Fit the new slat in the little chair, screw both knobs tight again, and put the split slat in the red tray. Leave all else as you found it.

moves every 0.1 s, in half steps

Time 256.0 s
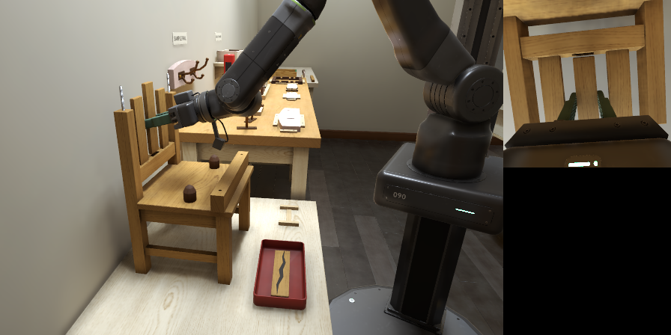C521 R438548447405528515484500401036e538450430

hold
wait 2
R504498501
hold
R504496501501500501500
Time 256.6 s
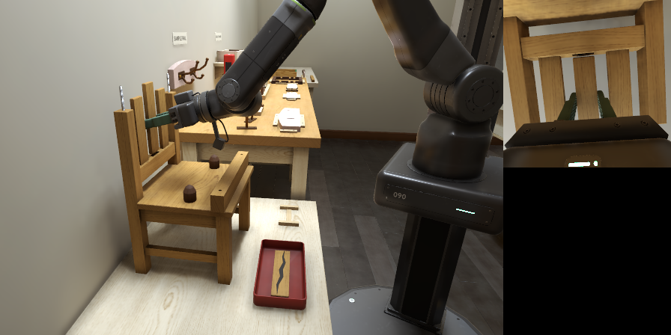C521 R438548447405528515484500401036e538450430

hold
hold
hold
R503500500
R503502500
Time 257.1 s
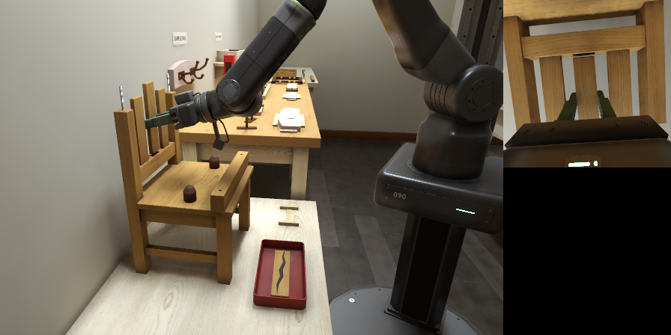C521 R438548447405528516484500401036e538450430

R503504500
R503504500
R503504500
R503504500
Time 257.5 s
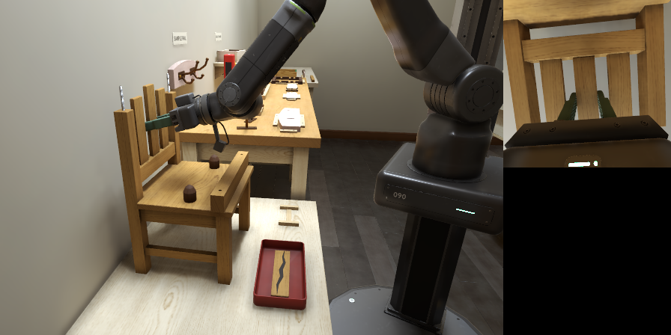C521 R439550447405528516484500401036e538451430

R503504500
R503504500499500499500
R501506501
R503506500
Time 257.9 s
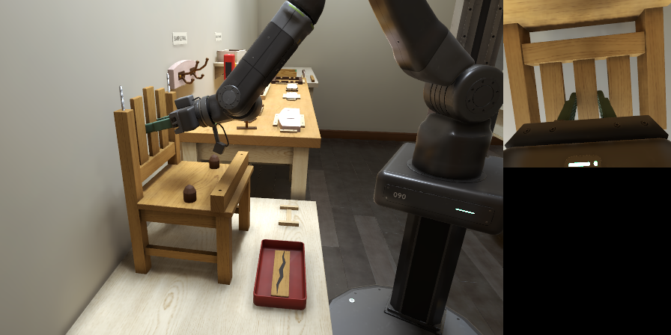C521 R438551448405528515484500401036e537452429

R503508500
R503510500
R503510500
R503510500
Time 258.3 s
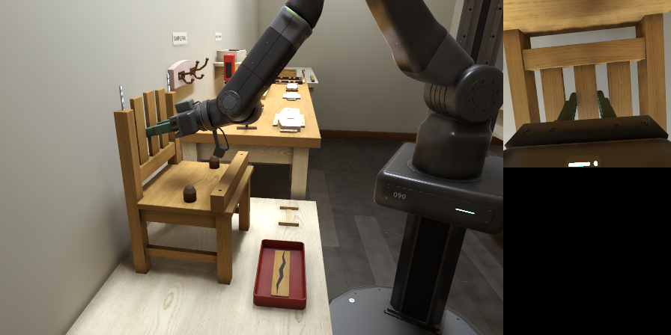C521 R438554447405528515484500401036e535453429

R503508500
hold
hold
R503498500
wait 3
R503498500500500500512
hold
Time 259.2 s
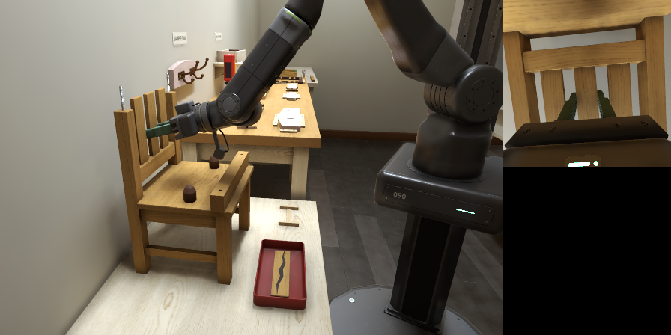C521 R438554447405528515484500401036e535454429

hold
hold
hold
hold
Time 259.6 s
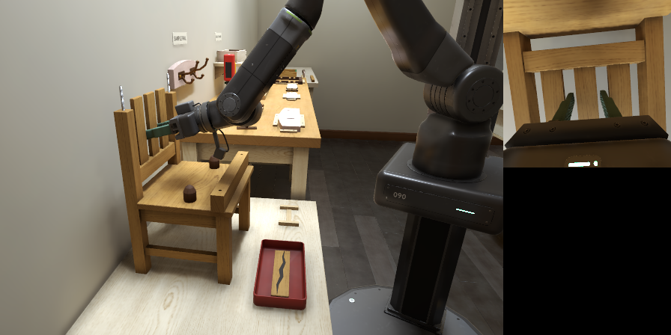C521 R438554447405528515484500401048e535454429

R503488500500500500497
R508466500
R523444499
R549432493
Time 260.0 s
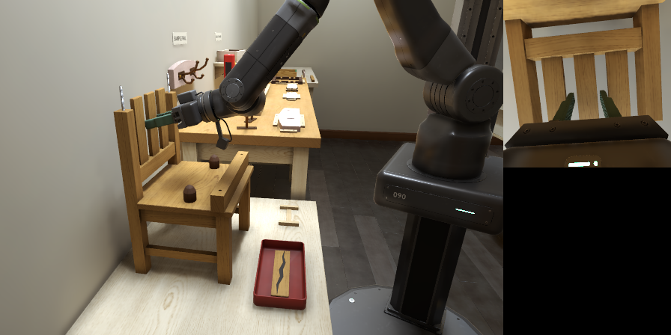C521 R441546447405528515484500401045e539449430

R565438491504496496500
R563464492509490487500
R548492497514484478500
R535506499517480475500
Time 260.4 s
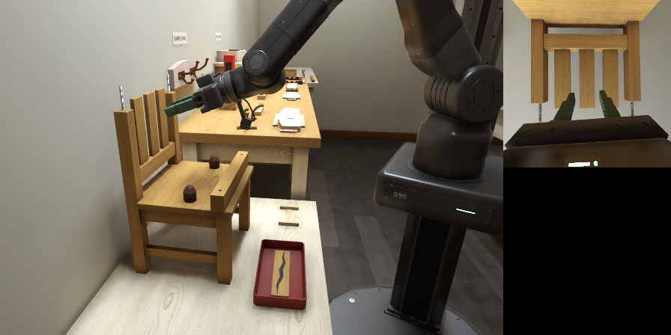C521 R452540446407536511491507401045e553438431

R528510498517478475500
R527510500517478475500
R527508500518478476500
R528510501518478476500
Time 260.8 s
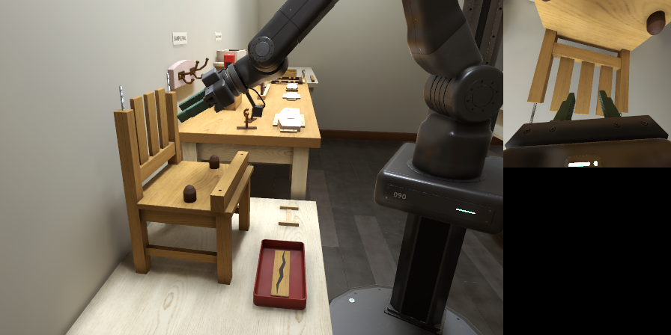C521 R458542446414551502509520402045e558434434

R527510500517478475500
R527510500517476475500
R528508501517476478500
R528510501517476478500
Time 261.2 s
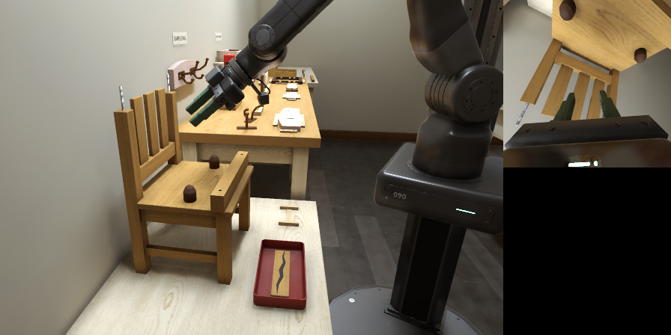C521 R464545446426567495533530410045e563432436

R527510500517476478500
R527508500516476479500
R528508501516474479500
R530508503514474478500
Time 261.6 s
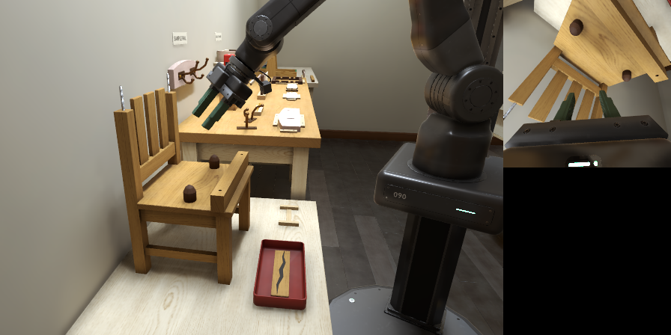C521 R469547446437577492551533420045e565430438

R528508501516474476500
R528508501516474476500
R528508501514474478500
R527508503514474478500
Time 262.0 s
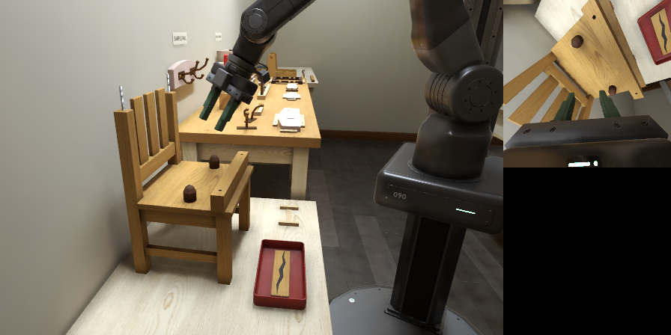C521 R475549446455589490572530438045e565430438

R527508503514474478500
R528508501513474477500
R528506501512474478500
R529506504513474477500
